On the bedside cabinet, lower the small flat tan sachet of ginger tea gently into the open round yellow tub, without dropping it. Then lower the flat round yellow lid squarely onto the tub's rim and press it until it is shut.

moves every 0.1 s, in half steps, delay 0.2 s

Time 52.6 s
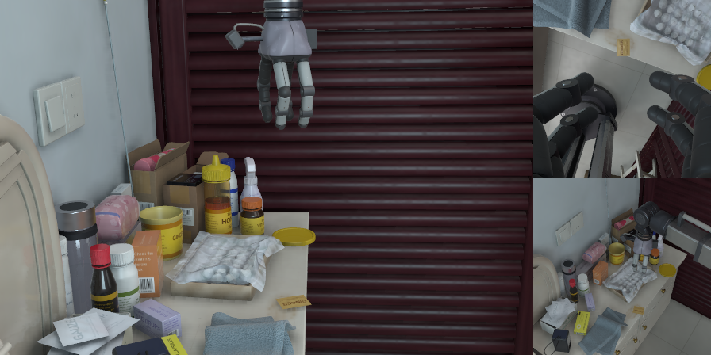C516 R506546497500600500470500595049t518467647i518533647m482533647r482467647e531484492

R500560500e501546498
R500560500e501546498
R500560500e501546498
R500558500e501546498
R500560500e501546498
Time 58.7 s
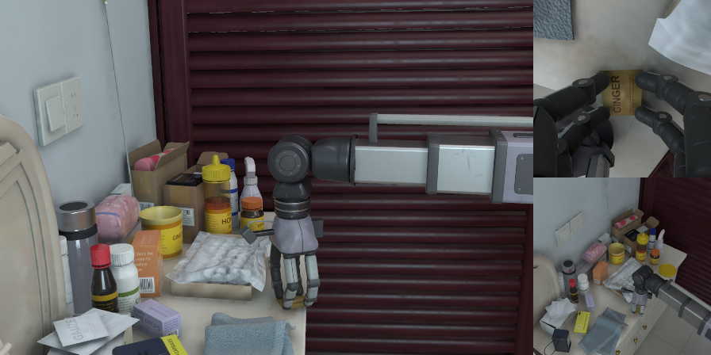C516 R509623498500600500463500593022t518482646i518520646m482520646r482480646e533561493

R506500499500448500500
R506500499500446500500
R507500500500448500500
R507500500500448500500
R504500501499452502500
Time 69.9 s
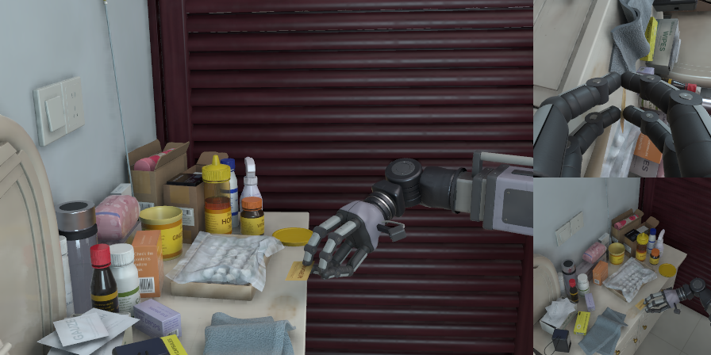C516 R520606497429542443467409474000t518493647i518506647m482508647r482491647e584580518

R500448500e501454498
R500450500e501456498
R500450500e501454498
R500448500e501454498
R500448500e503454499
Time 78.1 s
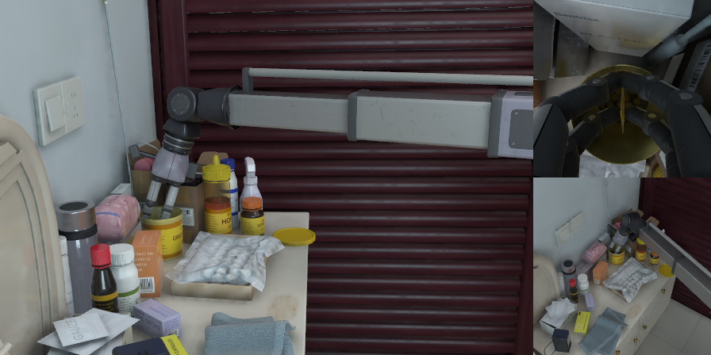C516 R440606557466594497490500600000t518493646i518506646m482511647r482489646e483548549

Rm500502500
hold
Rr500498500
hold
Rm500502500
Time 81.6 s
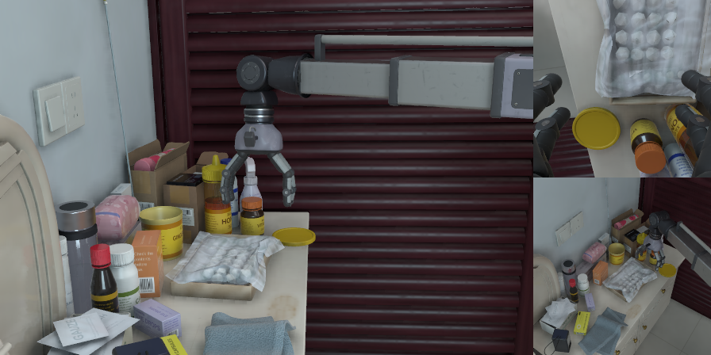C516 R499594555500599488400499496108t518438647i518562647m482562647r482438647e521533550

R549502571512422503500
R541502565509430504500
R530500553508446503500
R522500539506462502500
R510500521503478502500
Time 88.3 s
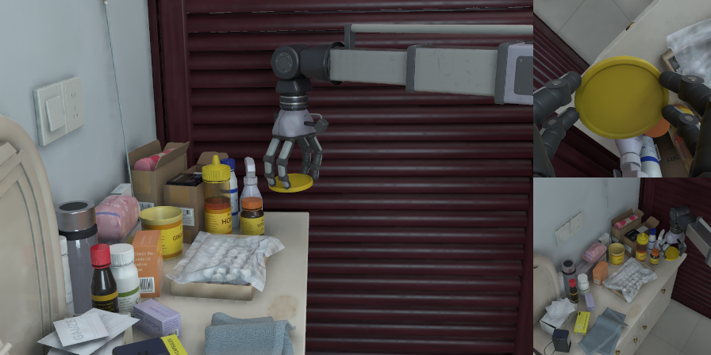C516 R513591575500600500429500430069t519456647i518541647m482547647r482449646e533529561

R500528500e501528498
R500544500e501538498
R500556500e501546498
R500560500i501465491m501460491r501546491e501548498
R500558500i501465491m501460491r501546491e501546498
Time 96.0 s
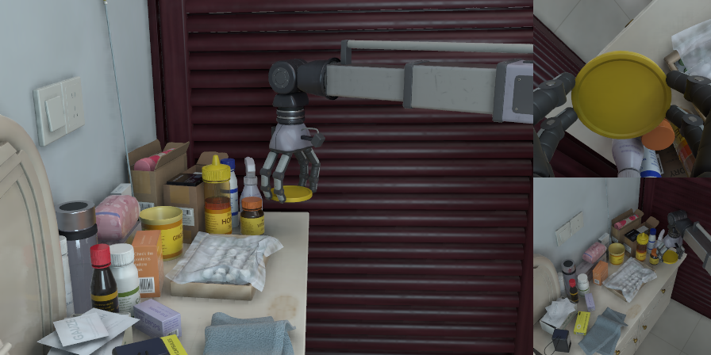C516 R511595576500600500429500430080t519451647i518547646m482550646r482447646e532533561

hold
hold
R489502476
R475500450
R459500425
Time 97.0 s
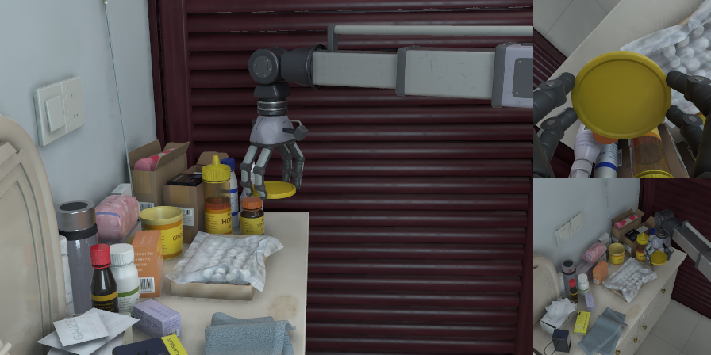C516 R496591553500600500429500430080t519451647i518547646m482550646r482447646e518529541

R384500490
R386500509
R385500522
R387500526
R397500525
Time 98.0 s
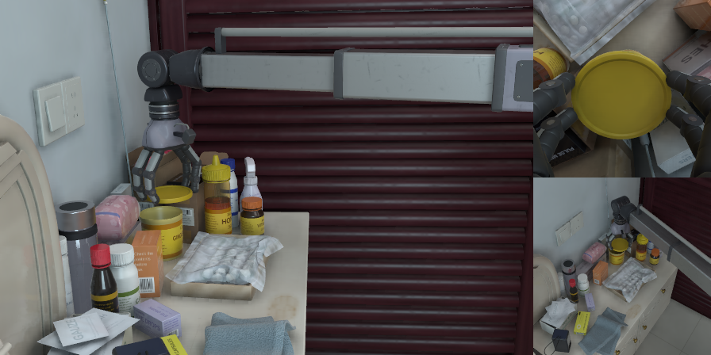C516 R446591556500600500429500430080t519451647i518547646m482550646r482447646e468529547

hold
hold
hold
Ri501461492m501456491r501547491
hold
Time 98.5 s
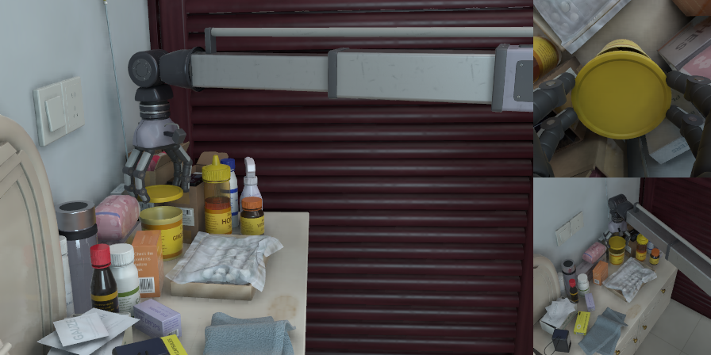C516 R444591556500600500429500430080t519451647i518547646m482550646r482447646e467529547

hold
hold
hold
hold
hold
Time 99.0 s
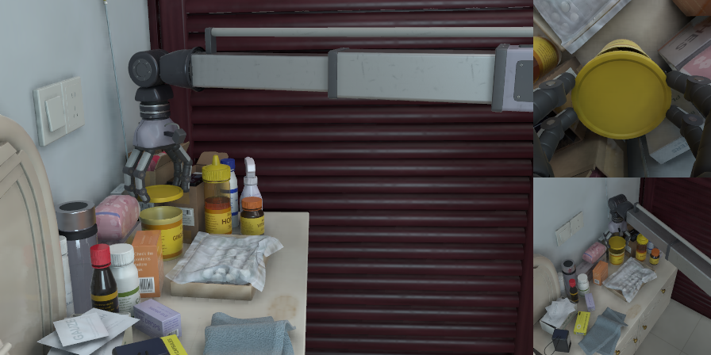C516 R444591556500600500429500430080t519451647i518547646m482550646r482447646e467529547

hold
hold
Ri501461492m501456491r501547491
Ri501461492m501456491r501547491
Ri501461492m501456491r501547491
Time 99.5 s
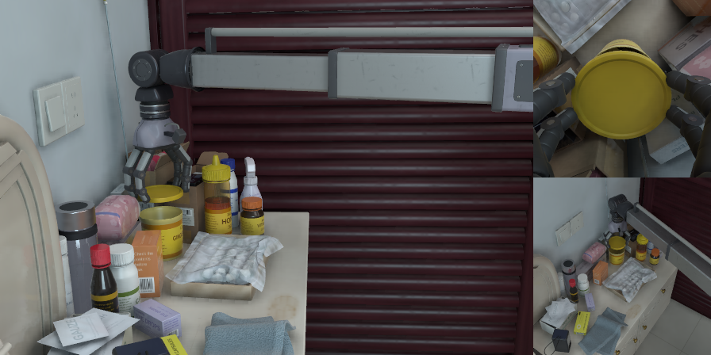C516 R444591556500600500429500430080t519451647i518547646m482550646r482447646e467529547

R498500499i501461492m501456491r501547491
Ri501461492m501456491r501547491
Ri501461492m501456491r501547491
Ri501461492m501456491r501547491
Ri501461492m501456491r501547491
Ri501461492m501456491r501547491
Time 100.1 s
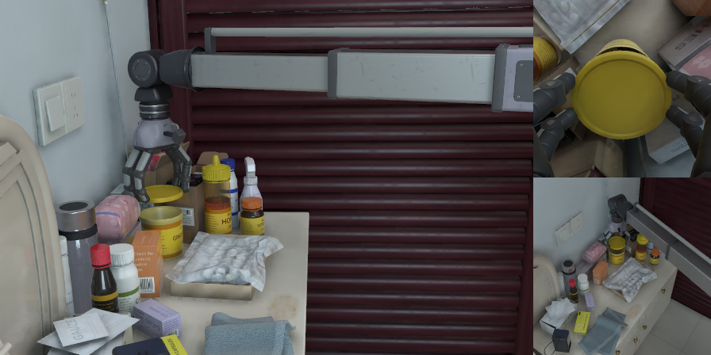C516 R444591556500600500429500430080t519451647i518547646m482550646r482447646e467529547

Ri501461492m501456491r501547491
Ri501461492m501456491r501547491
R501500498i501461492m501456491r501547491
Ri501461492m501456491r501547491
Ri502461492m501456491r501547491
Ri502461492m502456491r502547491
Ri502461492m502456491r502547491
Ri502461492m502456491r502547491
Ri502461492m502456491r502547491
Ri502461492m502456491r502547491
Ri502461492m502456491r502547491
R502508501i502461492m502456491r502547491e500508500
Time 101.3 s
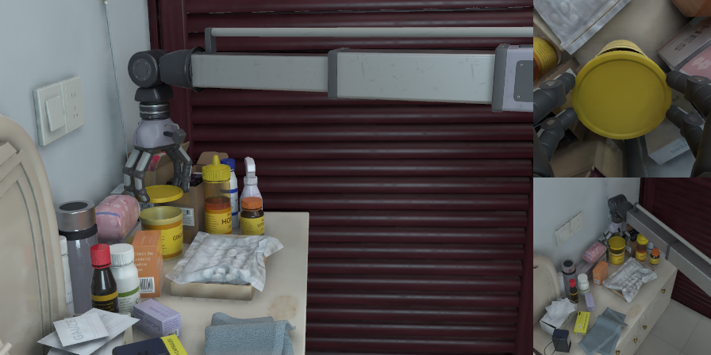C516 R444591556500600500429500430080t519451647i518547646m482550646r482447646e467529547

R502524501i502461492m502456491r502547491e500524500
R500540500i502461492m502456491r502547491e500538500
R500546500i502461492m502456491r502547491e500544500
R500540500i502461492m502456491r502547491e500540500
R500526500t500530495i500455488m500451488r500550489e500526500
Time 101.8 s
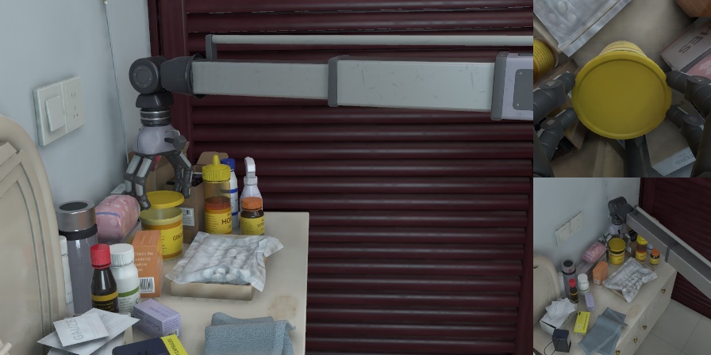C516 R444597556500600500429500430080t519451647i518547646m482550646r482447646e467536547

hold
hold
hold
hold
hold
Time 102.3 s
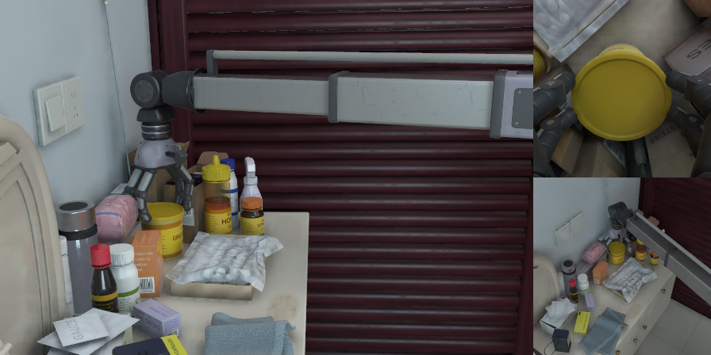C516 R444601556500600500429500430079t519451647i518547646m482550646r482447646e467539546

hold
R500494500e499494502
R500480500e499480502
R500464500e499464502
R500456500e499456502
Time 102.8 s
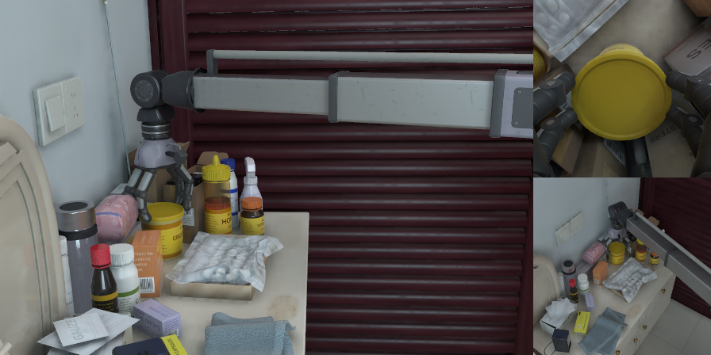C516 R444600556500600500429500430079t519451647i518547646m482550646r482447646e467538546

R500460500e499460502
R500476500e500476500
hold
hold
hold
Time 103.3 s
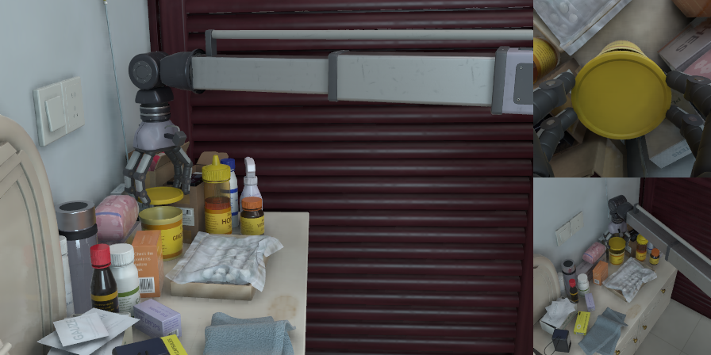C516 R444591556500600500429500430079t519451647i518547646m482550646r482447646e467530547

hold
hold
hold
R499500502
hold
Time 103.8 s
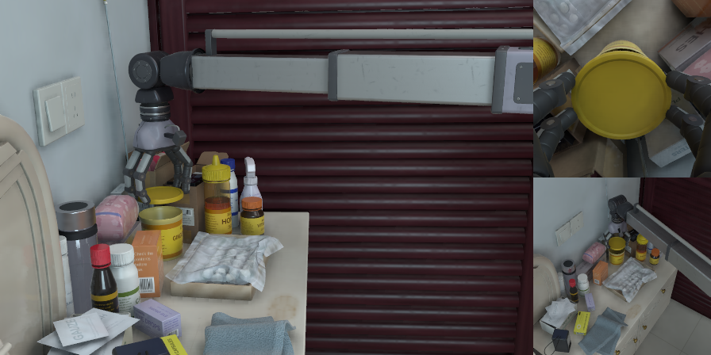C516 R444592556500600500429500430079t519451647i518547646m482550646r482447646e467530547

R499500502
hold
hold
hold
hold
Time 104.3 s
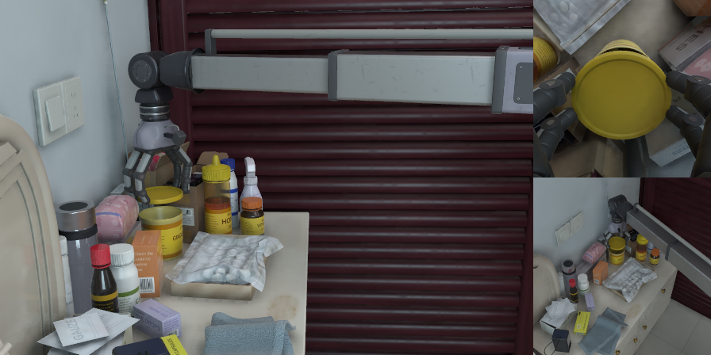C516 R444592556500600500429500430079t519451647i518547646m482550646r482447646e467530547

R500506500e500506500
R500520500e500520500
R500536500e500536500
R500546500e500544500
R500540500e500540500
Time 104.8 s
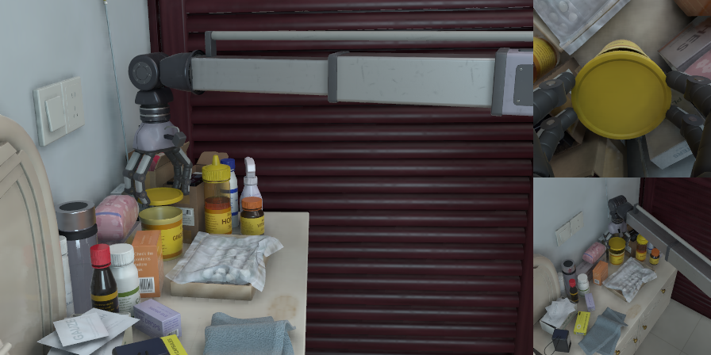C516 R444594556500600500429500430079t519451647i518547646m482550646r482447646e467534547

R500526500e500526500
hold
hold
hold
hold
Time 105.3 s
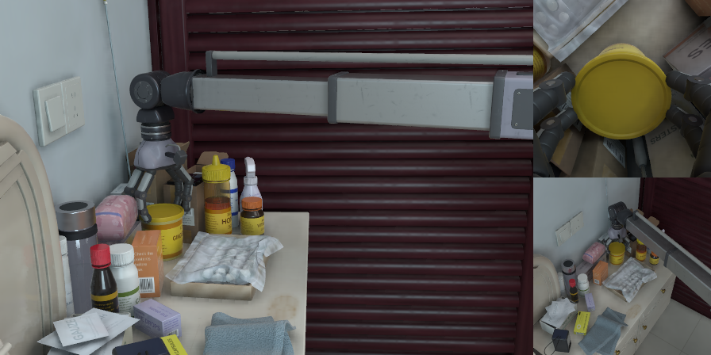C516 R444601556500600500429500430079t519451647i518546646m482550646r482447646e467540547

hold
hold
R500502500
R500510500e500510500
R500516500e500516500
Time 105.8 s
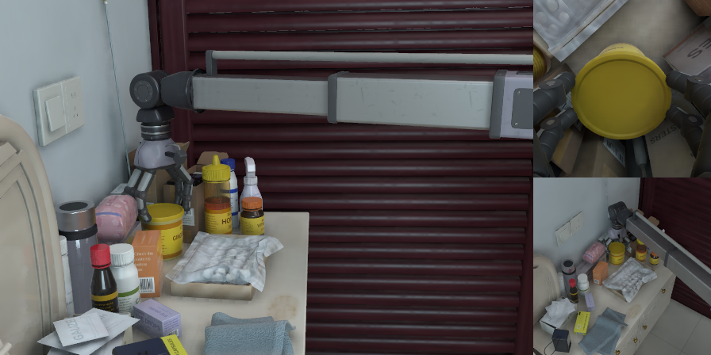C516 R444601556500600500429500430079t519451647i518546646m482550646r482447646e467540547

R499516502e500514500
R499512502
hold
hold
hold
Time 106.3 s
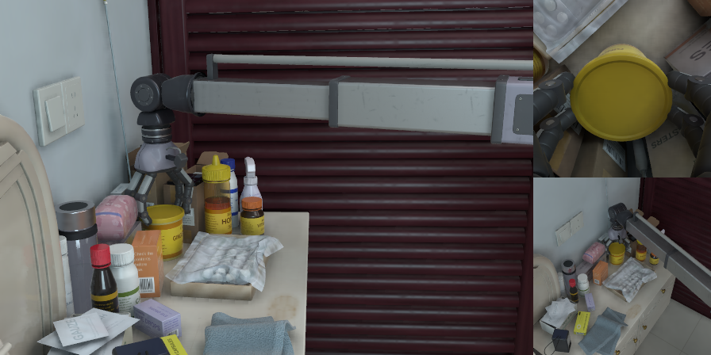C516 R444603556500600500429500430079t519451646i518546646m482550646r482447646e466542547

hold
R499500502t499531495i500455489r500551489e502494501
R499490502e502484501
R499484502e502478501
R499484502e499484502
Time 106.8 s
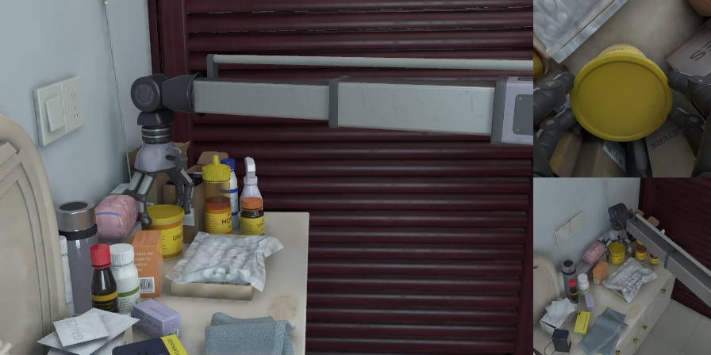C516 R444602556500600500429500430079t519451646i518546646m482550646r482447646e467541547

hold
hold
R500500500
hold
hold
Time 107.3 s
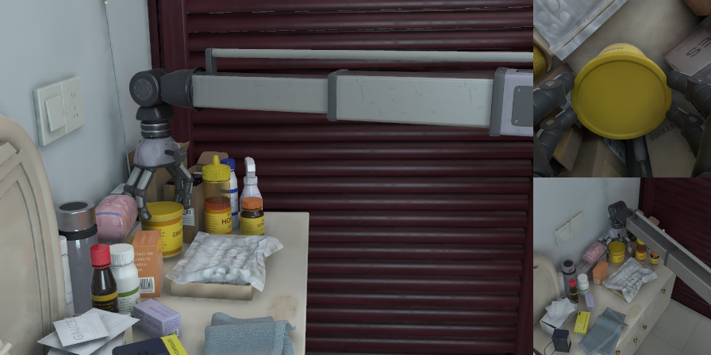C516 R444600556500600500429500430079t519451646i518546646m482550646r482447646e467539547

hold
hold
hold
R500502500
R500508500e500508500
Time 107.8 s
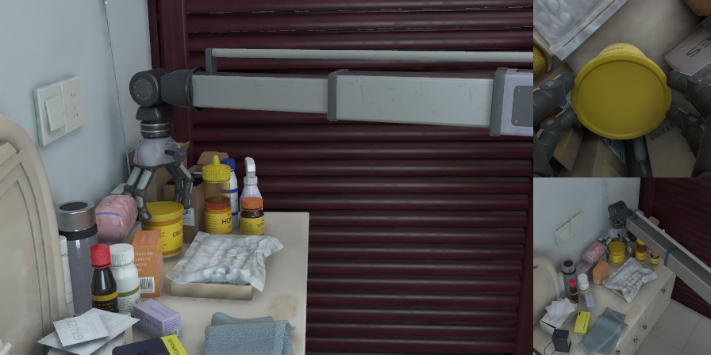C516 R444600556500600500429500430079t519451646i518546646m482550646r482447646e467539547

R500514500e500514500
R500512500e500512500
hold
hold
hold
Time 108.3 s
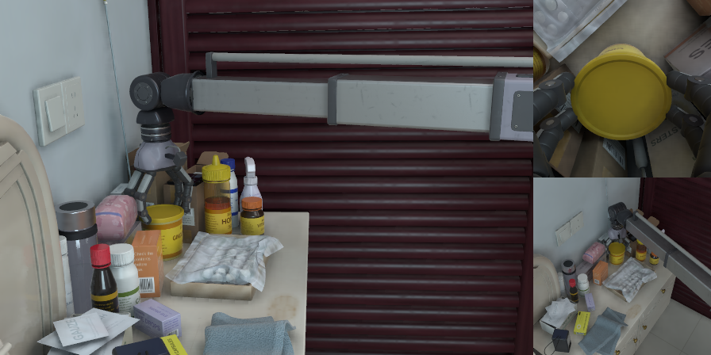C516 R444602556500600500429500430079t519451646i518546646m482550646r482447646e467541547

hold
Rt500489499i500509500m500508500r500494500
Rt500485498i500514499m500510499r500492500
Rt500482497i500515498m500512499r500491499
Rt500491499i500512498m500510499r500492499
Rt500503501i500508499m500500501r500495499
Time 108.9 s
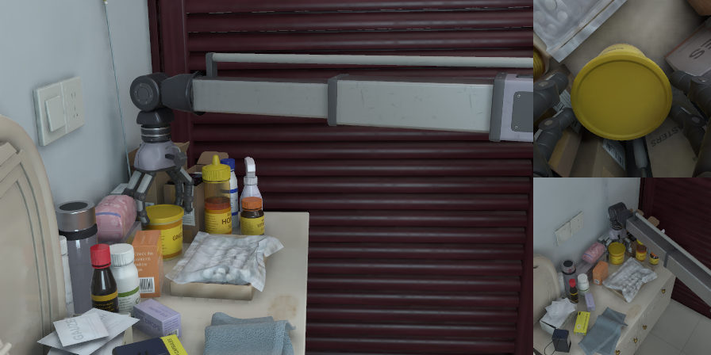C516 R444602556500600500429500430104t519436644i518556645m482560645r482441646e467541547

Rt500509502i500502500m500495501r500499500
Rt500508501i500496501m500493500r500505500
Ri500490502m500495501r500509501
Rt500502500i500493501m500498500
Rt500503501i500497501r500502501
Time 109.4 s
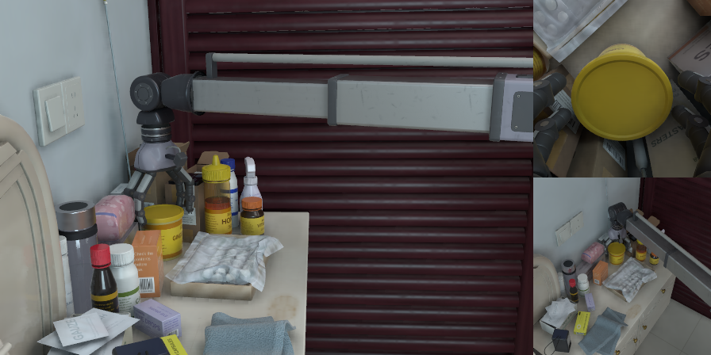C516 R444602556500600500429500430093t519444646i518553646m482556646r482445646e467541547

Ri500501500r500499500
Rr500497500
Rr500498500
Rt499501500r500499500
R500494500e500494500
R500480500e500480500
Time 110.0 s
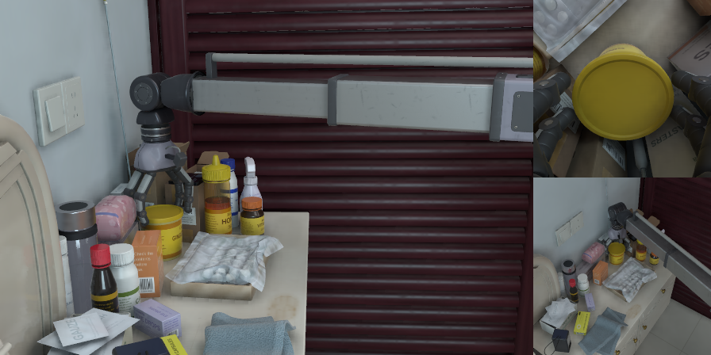C516 R444602556500600500429500430089t519447647i518552647m482555646r482444647e467541547

R500464500e500464500
R500450500e500456500
R500440500e500452500
R500440500e500454500
R500440500e500454500
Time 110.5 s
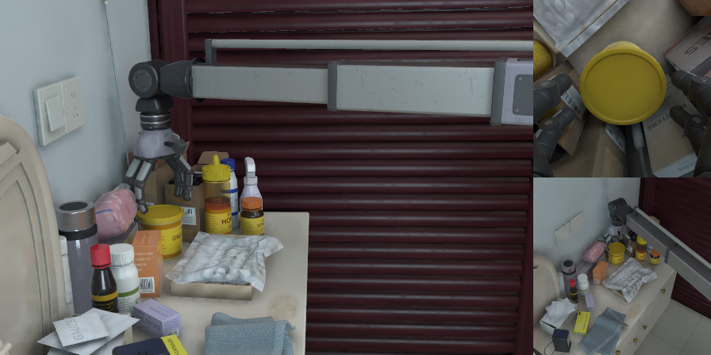C516 R444593556500600500429500430089t518447647i518552647m482555646r482444647e467532547

R500440500e500454500
R500442500e500456500
R500442500e500456500
R500444500e500454500
R500452500e500454500
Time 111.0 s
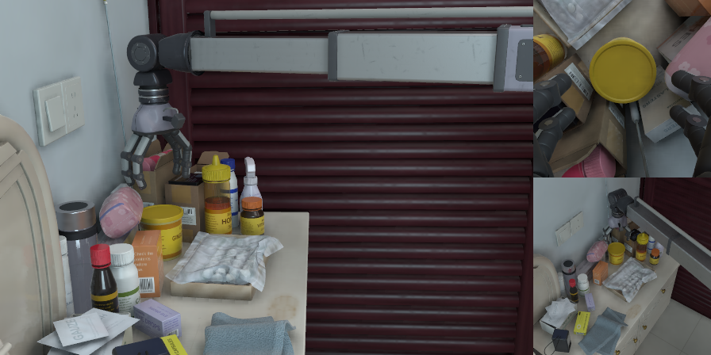C516 R444581556500600500429500430089t518447647i518552647m482555646r482444647e467520547

R500468500e500468500
hold
hold
hold
hold
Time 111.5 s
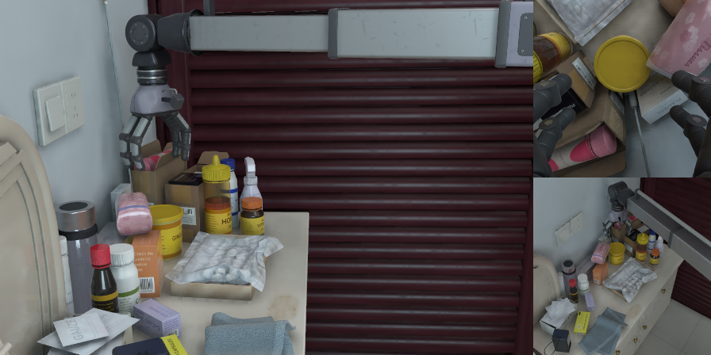C516 R444575556500600500429500430089t518447647i518552647m482555646r482444647e467513547

hold
hold
hold
hold
hold
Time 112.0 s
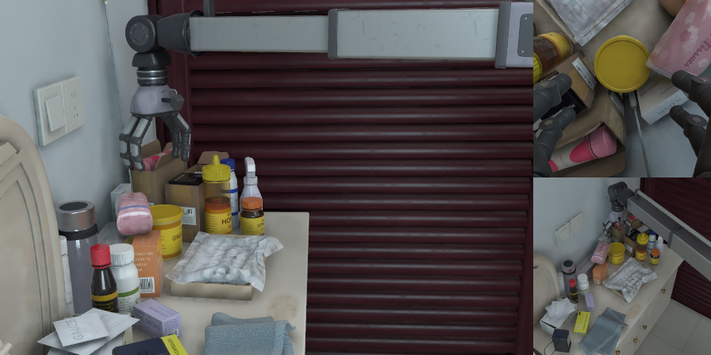C516 R444575556500600500429500430089t518447647i518552647m482555646r482444647e467513547

hold
hold
hold
hold
hold
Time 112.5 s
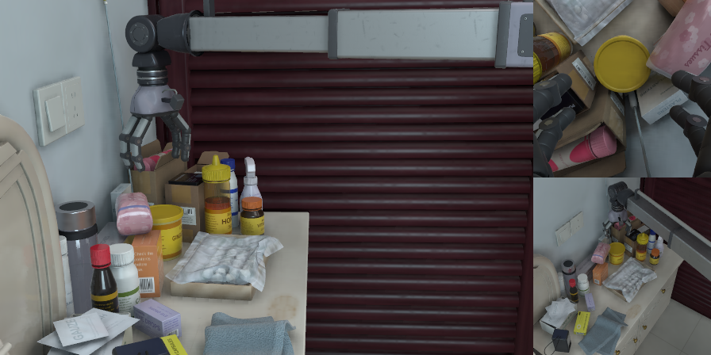C516 R444575556500600500429500430089t518447647i518552647m482555646r482444647e467513547

done
